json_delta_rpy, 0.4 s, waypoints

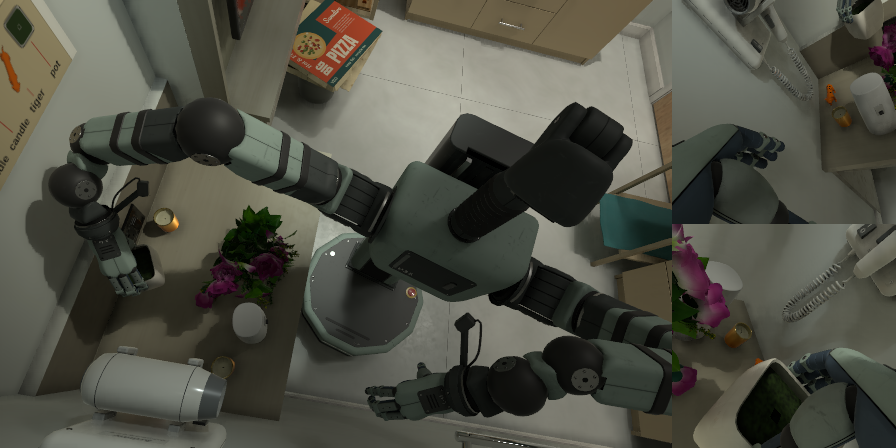R 358 -522 250, 1 1 -100, 70 71 1, 77, tips 12 -7 104, 18 82 105, 3 83 105, -10 83 102. L 339 -2 357, -11 -13 -99, -77 64 0, 81, tips 13 10 103, 18 -89 104, 3 -89 105, -11 -90 102. Base. Camera 391 -196 1007, -37 -2 -93, -42 90 14

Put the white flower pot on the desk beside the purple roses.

{"right": {"position": {"x": -155.3, "y": 37.8, "z": 43.7}, "rotation": {"roll": -0.3, "pitch": -0.3, "yaw": 4.9}, "grip": 0.78, "thumb": {"thumb_x": -0.5, "thumb_y": 34.1, "thumb_z": 2.1}, "index": {"index_x": 0.1, "index_y": -19.9, "index_z": 0.9}, "middle": {"middle_x": 0.2, "middle_y": -13.2, "middle_z": -0.7}, "ring": {"ring_x": 0.0, "ring_y": -5.5, "ring_z": 1.0}}, "left": {"position": {"x": -0.3, "y": 0.5, "z": -0.1}, "rotation": {"roll": -0.1, "pitch": 0.0, "yaw": 0.0}}, "base": {"forward": -0.1, "left": 0.0, "turn_left": 0.0}}
